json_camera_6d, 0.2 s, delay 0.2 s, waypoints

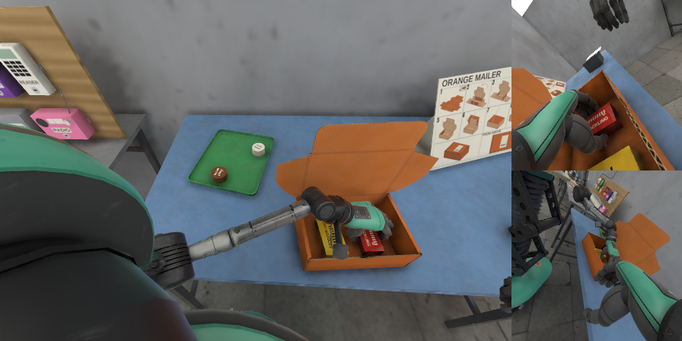R 468 250 361, -14 58 80, -81 -53 24, 57, tips 15 11 124, 21 83 125, 4 83 125, -13 84 122, -27 86 109. L 298 178 574, 33 62 71, -94 24 23, 47, tips 15 -18 124, 21 -80 125, 4 -81 125, -12 -81 122, -27 -78 109. Base. Head 33 46. Camera 580, -3 -67 -74
{"right": {"position": [0.468, 0.250, 0.361], "rotation": [-0.562, 0.618, -0.549, -0.814, -0.530, 0.237], "gripper": 0.057, "thumb": [0.015, 0.011, 0.124], "index": [0.021, 0.083, 0.125], "middle": [0.004, 0.083, 0.125], "ring": [-0.013, 0.084, 0.122], "little": [-0.027, 0.086, 0.109]}, "left": {"position": [0.298, 0.178, 0.574], "rotation": [0.027, 0.748, -0.663, -0.944, 0.238, 0.230], "gripper": 0.047, "thumb": [0.015, -0.018, 0.124], "index": [0.021, -0.080, 0.125], "middle": [0.004, -0.081, 0.125], "ring": [-0.012, -0.081, 0.122], "little": [-0.027, -0.078, 0.109]}, "base": [0.000, 0.000, 0.000], "head": [0.569, 0.797]}

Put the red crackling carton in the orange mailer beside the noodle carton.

{"right": {"position": [0.467, 0.250, 0.362], "rotation": [-0.562, 0.619, -0.549, -0.816, -0.526, 0.242], "gripper": 0.057, "thumb": [0.015, 0.011, 0.124], "index": [0.021, 0.082, 0.125], "middle": [0.004, 0.083, 0.125], "ring": [-0.013, 0.085, 0.122], "little": [-0.027, 0.086, 0.109]}, "left": {"position": [0.297, 0.180, 0.576], "rotation": [0.027, 0.748, -0.664, -0.944, 0.237, 0.228], "gripper": 0.033, "thumb": [0.015, -0.027, 0.123], "index": [0.020, -0.074, 0.125], "middle": [0.004, -0.078, 0.125], "ring": [-0.012, -0.078, 0.122], "little": [-0.027, -0.078, 0.109]}, "base": [0.000, 0.000, -0.001], "head": [0.568, 0.797]}
